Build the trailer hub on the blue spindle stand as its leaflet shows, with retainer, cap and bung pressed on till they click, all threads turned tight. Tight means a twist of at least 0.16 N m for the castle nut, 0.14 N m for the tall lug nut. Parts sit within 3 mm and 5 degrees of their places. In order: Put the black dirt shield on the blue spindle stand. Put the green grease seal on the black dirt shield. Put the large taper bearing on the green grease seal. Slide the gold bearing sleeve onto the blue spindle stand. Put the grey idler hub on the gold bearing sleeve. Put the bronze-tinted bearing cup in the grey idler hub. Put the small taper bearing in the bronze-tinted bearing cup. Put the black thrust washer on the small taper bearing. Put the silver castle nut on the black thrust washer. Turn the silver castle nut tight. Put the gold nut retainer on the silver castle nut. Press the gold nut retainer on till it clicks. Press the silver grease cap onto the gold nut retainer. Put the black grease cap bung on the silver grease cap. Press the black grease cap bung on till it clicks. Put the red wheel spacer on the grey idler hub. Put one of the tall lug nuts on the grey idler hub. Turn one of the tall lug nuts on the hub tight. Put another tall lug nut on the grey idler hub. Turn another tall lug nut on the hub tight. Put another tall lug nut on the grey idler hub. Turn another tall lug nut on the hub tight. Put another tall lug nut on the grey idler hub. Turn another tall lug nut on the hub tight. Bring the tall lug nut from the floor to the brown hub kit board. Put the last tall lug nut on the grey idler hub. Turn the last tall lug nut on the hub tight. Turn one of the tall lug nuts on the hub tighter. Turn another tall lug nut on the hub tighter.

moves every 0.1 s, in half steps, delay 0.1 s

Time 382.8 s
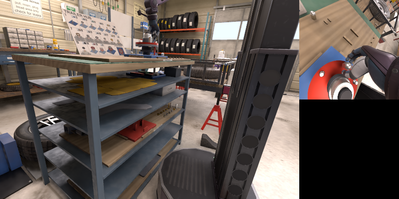C518 R499480498482593467546538580029t513519604i520560605m505561605r492534552l482533547e546394519

R494500499500378500500l500500501e508480510
R494498499500376500500r500500501l500500501
R493498496500378500500r500500501
R495498495500378500500l500500501e510478510
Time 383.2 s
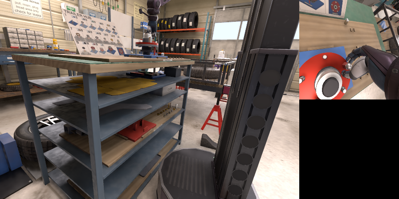C518 R499480498508593463481538591031t513518604i520561605m505561605r492534554l482532549e548391521

R495498493500378500500m500499500l500501501
R497498493500378500500t500504500i499496500m500496500
R498500491500376500500
R500500492500376500500m500496500e503494503
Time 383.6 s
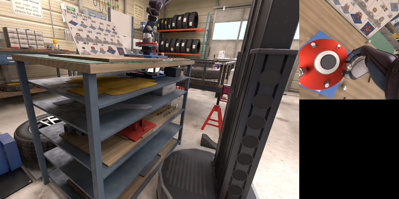C518 R499480497534593484417538542027t513519604i520559605m505559605r492534555l482533550e549387522

R500498492500378500500t500503500i500497500m500496500e505498503
R501498494500434500500t500503500i500497500e504506501
R500498500500518500500t500503500
R502498502500588500500i500500501
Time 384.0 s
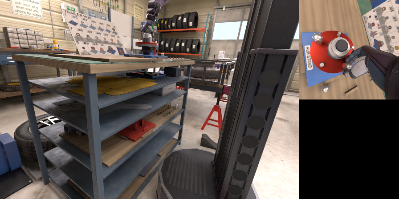C518 R499480497537593505408538488020t513523604i520556605m505555605r492534555l482533550e550388522

R503500505500618500500t501509498i500498500m500496499r500500498l500500498
R503500503502624502500t501514495i499494498m500493497l501500498e508520500
R503500503502624502500t502516495i499494498m499492497r500500498
R504498501502624500500t503516495i499493498m499491497r500500498l501500498
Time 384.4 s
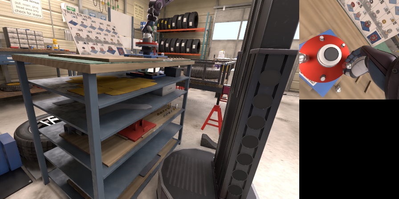C518 R499480498531593479424537553016t512525604i519554605m505554605r492534553l482533548e552392523

R504498501500624500500r500500498e490514492
R504498499500624500500r500500498l500500498
R504498499500622500500e484512488
R505498497500622500500t501507498i500497499m500497499e480508488
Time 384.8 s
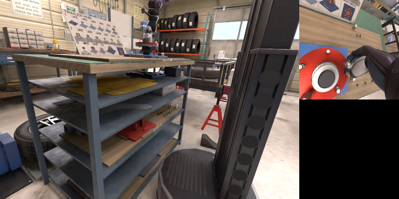C518 R499480498509593464476537590015t512526604i519554605m504553605r492534551l483533546e550394521

R505498497500622500500t500499500i500501500m500501500r500500501l500500501e478504487
R502498498500568500500t500498500i500503500m500503500
R498500500500482500500t501496500i500505500m500505500
R496500499500410500500t501495500i500506500m500507500r500500501l500500501
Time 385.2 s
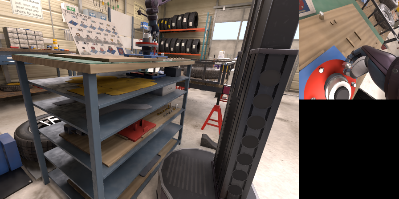C518 R499480498483593467541537583019t511523604i520555605m504554605r492534552l482533547e547395519

R494498499500380498500t501494500i500504500r500500502l500500501
R495498497500376498500t501497500m501503500l500500501e510482510
R493498494500376500500r500500502l500500501
R495500495500378500500m501501500l500500501e508478510
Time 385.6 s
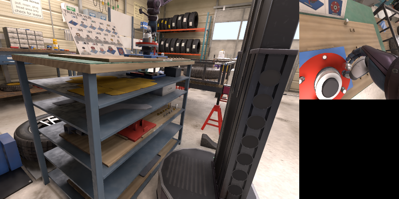C518 R499480498508593464481537591030t512518604i520561605m504561605r492534553l482533548e549393521

R497498493500378500500m500499500r500500502l500500502
R497498493500378500500t500504500i500497500m500496500
R498498491500376500500e495474503
R498500491500378500500i500496500m500496500e496482501
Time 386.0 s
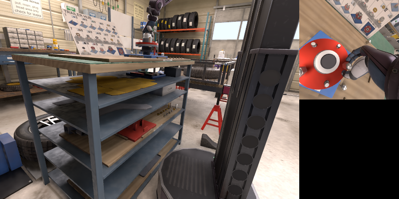C518 R499480497532593480421538549029t513519604i520560605m505560605r492534555l482533550e550390522

R500498492500378500500t500503500i500497500m500496500e494490499
R501498494500432500500i500497500e508512502
R500498500500518500500t500498500i500499500m500501500
R502500502500590500500t500505499i500499500m500498499r500500499l500500499
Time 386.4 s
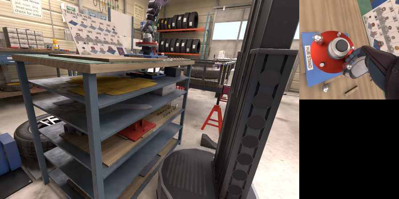C518 R499480497537593505408538488021t513522604i520555605m505554605r492534556l482533550e551389523

R501500504500618500500t501512497i499496499m500495498r500500497l501500498
R503500505502624500500t501514497i499495499m500493498
R505500503502624500500t501513497i499495499m500493498r500500497l501500498e503518497
R505498503502624500500t501514496i500494499m500491497l500500498
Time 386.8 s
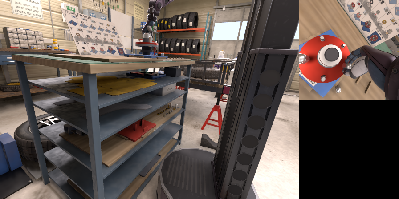C518 R499480497533592482419538545017t513525604i519554605m505554605r492534553l482533548e553393523

R506500501500624500500r500500498l500500498e490512492
R508500502500624500500t500508498i500497499m499493498r499500498l500500498
R508500500500624500500i499498499m499494498e482512488
R509500498500624500500t500504499i499499500m500497499r500500499e478502489
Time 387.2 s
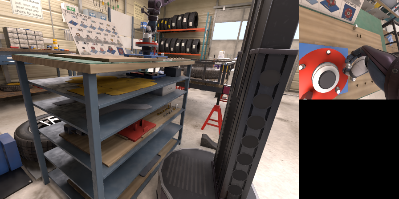C518 R499480498510593464476537590016t513525604i520553605m506554605r492534551l482533546e551395521

R509500496500622500500t500501500i500500501m501500500r501500501l500500501e468488487
R507498495500594500500t500498500i500502500m501503500e472482490
R505498495500554500500t500496500i500504500m500505500r500500501
Rt500495500i500507500m500507500r500500501l500500501
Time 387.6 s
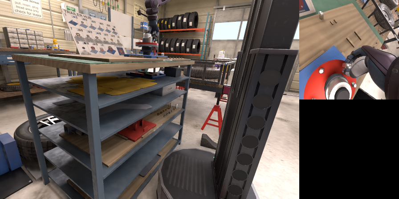C518 R499480498481593468548537580020t513523604i520555605m506556605r492534551l482533546e546394519

Rt500495500i500507500m500505500r499500502l500500501
Rt500497500i500504500l500500501
R498500500502488500500i500501500m499500500r500500502l500500501
R496500501502450500500r500500502l500500501
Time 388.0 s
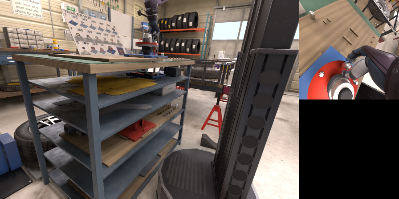C518 R500480498480593468550538578031t513518604i520562605m506562605r492533553l482533547e546394519

R494500501500408500500l500500501
R496498501500382500500l500500501e508482510
R494498499500376500500r500500501l500500501
R495498497500376500500e506476510
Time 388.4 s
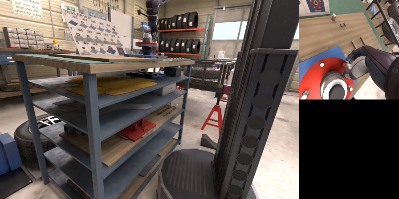C518 R499480498497593463509537592031t513518604i520562605m505561605r492533555l482533548e547392520

R495500495500378500500l501500501
R495498493500378500500
R498498491500378500500t500504500i500495500m500495500
R498498491500378500500e507490506
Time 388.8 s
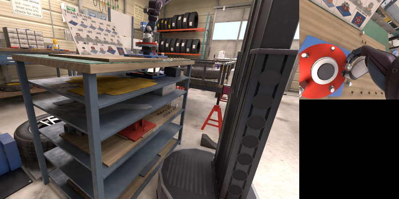C518 R499480498525593472439538570031t513518604i520562605m505561605r492533555l482533550e548388522

R498500491500376500500t500504500i500495500m500495500e507500504
R500498492500376500500t500504500i500496500m500496500e507500504
R501498494500398500500e504506501
R500498498502476500500m500499499
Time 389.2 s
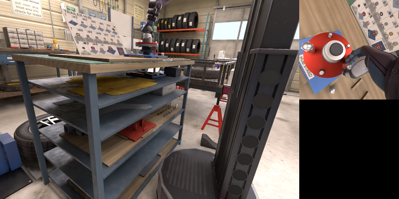C518 R499480497538593498408538505021t513522604i520556605m505556605r492533555l482533550e549388522

R502500500502558500500t500507498i499496499m500497499r500501498l500500499
R501500504500608500500t501514496i499494498m500495498r500500497l500500498
R503500505500622502500t501514495i499493497m500494497
R505500505500622502500t502514496m500493497r500500498l500500498e508518500
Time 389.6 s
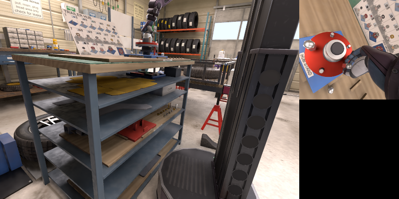C518 R499480497537593493409538519017t512525604i520554605m505554605r492534554l482533549e551390523

R505498505502622500500t501515495i499492498m500491497r500500498l500500498
R505498503500624500500t501512497i499494499m500492498r500500498e490514492
R506498501500624500500t500511497i499495499m500493498r500500498l501501498
R508498500500624500500t500510497i499496499r500500498e486514489
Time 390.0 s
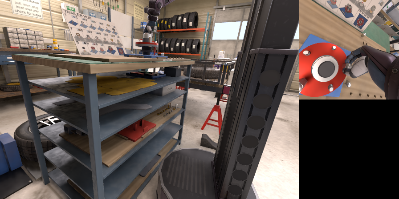C518 R499480498520593469450537578016t513525604i521552605m505554605r492533551l482533546e552394522

R509500498500624500500t500507498i499497499m500496498l500500499e482510488
R509498498500624500500t500502500i500499500m500499500r500500501l500500501e478502489
R507498495500604500500t500499500i500501500m500502500l500499501e488508491
R503498497500526500500t500497500i500504500m500504500
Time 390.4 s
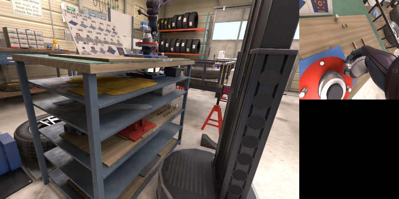C518 R499480498491593464522537590017t513524604i520553605m506554605r492533550l482534545e549396520

R498500498500442500500t501495500i500507500m500506500
R494500499500390500500t500494500i499508500m500505500r500500502l500500501
R494498499500376500500t500497500i499505500l500500502e510478512
R493498496500376500500l500500503
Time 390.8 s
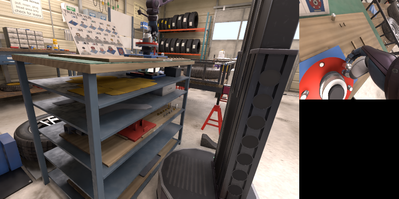C518 R499480498497593463509537592028t513519604i520560605m506560605r492533551l482533546e549396520

R495498495500376500500r500500502
R495498493500376500500e505480507
R495498493500376500500t500505500i500496500m500496500r499500502l500500501
R497498493500376500500
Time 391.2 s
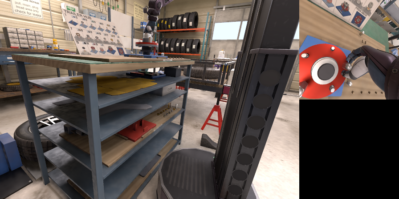C518 R499480498525593472440537570031t513518604i520562605m506561605r492533554l482533549e551392522

R500500492500378500500i500496500m500496500e490480500
R500498492500378500500t500504500i500496500m500496500e494482501
R500498492500398500500t500499500i500501500m500501500e494492499
R501500496500476500500t500505499i500499500m500498500
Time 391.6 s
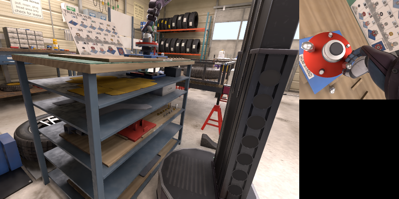C518 R499480497538593498407538505021t513523604i520557605m506556605r491533555l482533550e549388522

R502500500500558500500t501511497i500495499m499495498r500501498l501500498
R503500505500610500500t501518494i499491498m499491497r500500497
R503498505502622500500t502516495
R503498505502624500500m500491497r500500498l500500498e505520497
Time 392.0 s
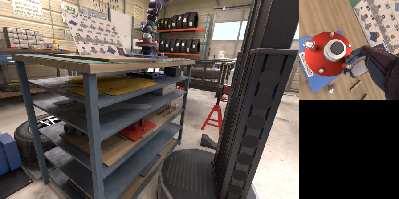C518 R499480497537593493409538518017t512525604i520555605m505555605r491534553l482533548e551390523

R503498505502622500500r500500498
R505498503500624502500r500500498l500500498e491516492
R506498501500624502500t502516495r500500498e488512491
R506498499500624500500r500500498l501501498
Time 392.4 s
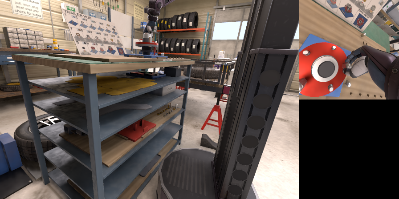C518 R499480498520593469450537578017t513525604i520554605m505555605r491533551l482533546e552394522

R506498499500622500500t501511497i500496499m500494498l500500499e484514488
R507498497500624500500t501503499i500499499m500498499r500500501l500500501e478506487
R507498497500614500500t500499500i500501500m500501500e473486490
R505498497500574500500t501497500i500504500m500504500
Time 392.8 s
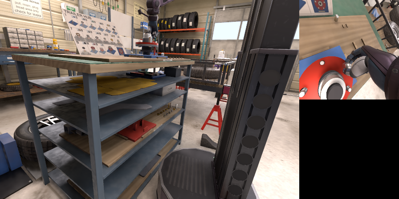C518 R499480498491593464521537590017t512524604i520554605m505555605r492533550l482534545e549396520

R502498498500534500500t501495500i500506500m500506500
Rt501495500r500500502l500500501
Rt501495500i500503501l501499502
Rt500498500l501499503
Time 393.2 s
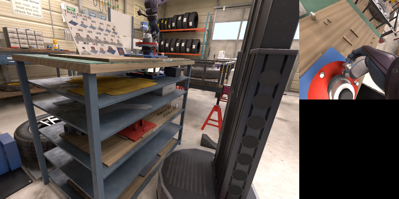C518 R499480498479593469550537578028t513519604i520559604m505560605r492533551l482534546e546395519

R499500496498472500500r500500502
R497502497498428500500i500501500e501488504
R497502497498392500500l500500501
R496500499500378500500r500501501
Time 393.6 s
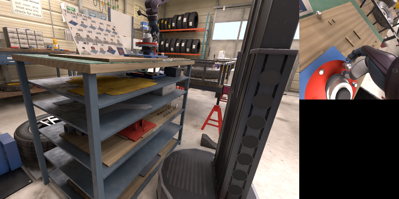C518 R499480498486593465535538586031t513517604i520561605m505561605r492533554l482532549e546394519

R497500497500378500500e510480510
R495498497500378500500r500501501
R493498494500376500500r500500501
R494498490500376502500t500501500i500499500m500499500
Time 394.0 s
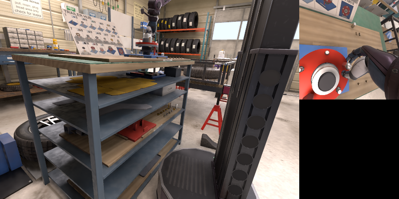C518 R499481498515593465463538585032t513517604i520563606m505561605r492534555l482533550e548390521

R497498487498378502500t500504500i501499499m500495500
R498500483498378500500t500504500i501500499e507490506
R498500481498376500500t500504500i502501500m500495500e505496503
R499498475498376500500t500503500m500496500e500502500
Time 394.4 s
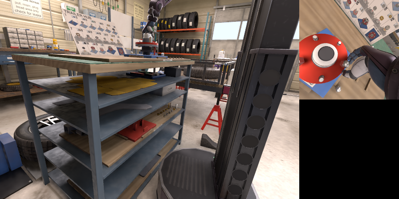C518 R499480499536593487414538533031t513520604i516569605m505558605r492534556l482533550e549387522

R500500473496430501500t500503500i506501500
R500500471496516501500t499500500i506500501m501500500
R504500472494586501500t500506498i507498500m501497499r500500499l500500499
R505498477496614499500t501512496i506495500m501495498r500500497l501500498
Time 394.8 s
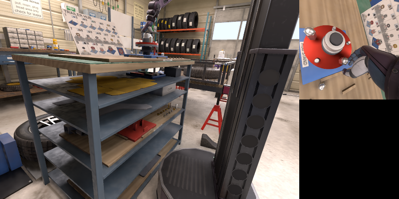C518 R499481501537593504407537495024t513523604i513567605m504553605r492534556l482533550e550388523

R505500485496620499500t502516495i505492499m500493497e507522497
R504500491496622499500t501511497m500495498r500500497l501500498e501518496
R503500495498624502500t504510497i502490499m500497499l501500498e497520493
R503500497498624502500i501492500m500498500r500500498l500500498e491516492
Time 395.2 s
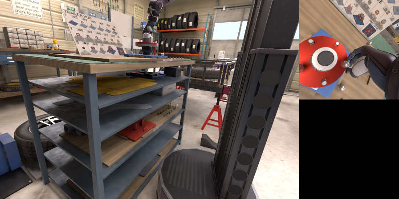C518 R500480498529593476429538560012t509532602i518567605m505547602r492534553l483533548e552392522

R502500498500626500500t506509498i501495500m500499500r500500498l500500498
R500500498500626500500i500496500e484514488
R498500498500626498500t506505499i500498500m500502501
R498500498500624500500t506494502i500501500m500507502r500500501l500500501e476504487
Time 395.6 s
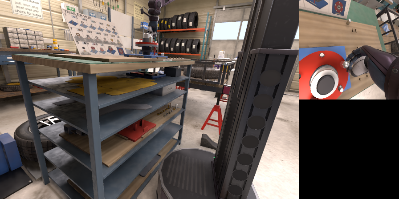C518 R501480497503592462493538592003t507536601i519558604m505546602r492533550l482533545e550395521

R496502499500570498500t506484504i501504501m500512503r500501504l500500503
R490500500502484500500t506482504m500512502
R487500501502414500500t508483503e503482507
R490498500500384500500t508489501r500500502l500500502e508480510
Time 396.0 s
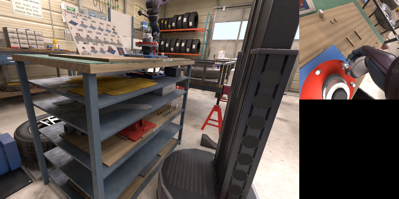C518 R500481497487592464533538586023t508523604i520560605m505558605r492534553l482533548e548395520

R496498499500378500500t503496500e514486511
R497498495500378500500t499501500
R497498493500378500500t498503500l500500501
R495498493500376500500t498503500i500499500m500499500e505480507
